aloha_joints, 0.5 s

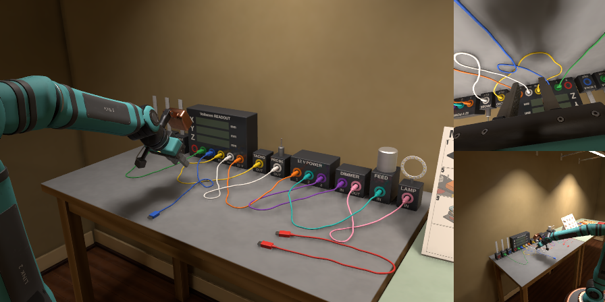R joints -38 -12 123 -21 29 29, 557 336 88, 62 26 -74, -39 92 0, 33. Camera 23 -783 561, 50 80 -34, 84 -54 -3
[-0.659, -0.204, 2.145, -0.362, 0.507, 0.512, 0.30]

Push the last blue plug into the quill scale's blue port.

[-0.598, -0.459, 2.274, -0.108, 0.819, 0.204, 0.30]
